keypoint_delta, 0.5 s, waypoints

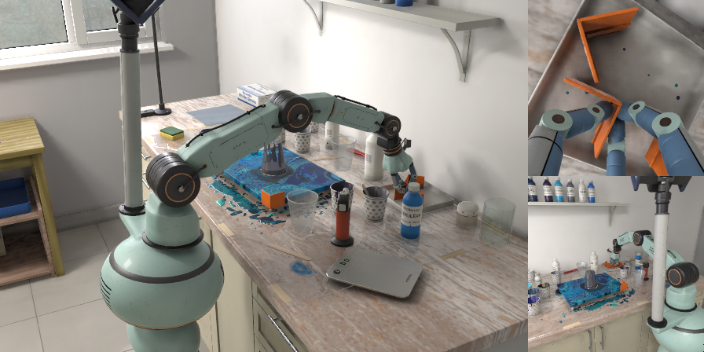R 445 844 1762, 35 93 15, 38 0 -92, 4, tips 0 -12 147, 7 4 147, -9 6 147. Base. Camera 1800, -1 41 91, 100 2 0

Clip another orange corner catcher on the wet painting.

R501487501490500515504500483t500524485i473484477m528483478 B500500500
